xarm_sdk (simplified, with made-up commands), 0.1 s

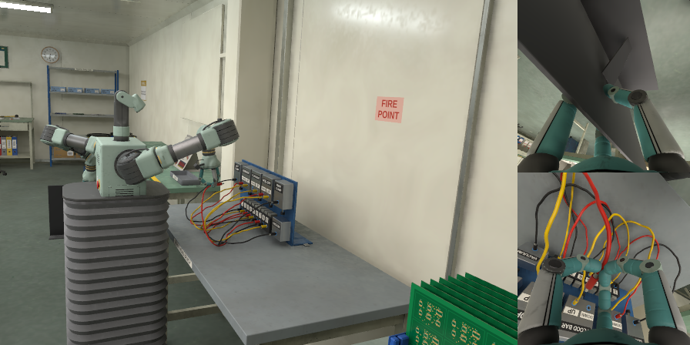R 417 -16 226, 14 0 -99, -4 100 -1, 3, tips 0 -12 133, 7 5 132, -5 5 133. L -64 677 51, -2 25 -97, 3 -97 -25, 0, tips 0 7 147, 5 -6 146, -4 -6 145. Base. Camera -199 -1840 650, 41 89 -18, 91 -41 6
right.set_servo_cartesian([417.3, -15.6, 225.5, -179.5, 8.1, -177.8])
right.set_gripper_position(15)
right.move_thumb(0.0, -12.3, 133.1)
right.move_index(7.1, 5.3, 131.7)
right.move_middle(-4.7, 4.8, 132.9)
left.set_servo_cartesian([-64.2, 677.3, 51.0, -165.3, 0.5, 2.1])
left.set_gripper_position(0)
left.move_thumb(0.0, 6.8, 146.5)
left.move_index(5.0, -5.9, 146.3)
left.move_middle(-3.8, -6.4, 145.1)
base.move(0.0, 0.0, 0.0)

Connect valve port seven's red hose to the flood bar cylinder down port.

right.set_servo_cartesian([468.6, 28.8, 224.2, -179.9, 8.4, -176.7])
right.set_gripper_position(0)
right.move_thumb(0.0, -4.3, 128.1)
right.move_index(1.1, 0.3, 126.7)
right.move_middle(4.3, -2.2, 125.9)
left.set_servo_cartesian([-64.0, 676.6, 54.2, -165.1, 0.5, 2.1])
left.set_gripper_position(344)
left.move_thumb(0.0, -30.7, 114.1)
left.move_index(-34.7, 19.9, 97.2)
left.move_middle(33.9, 19.7, 99.1)
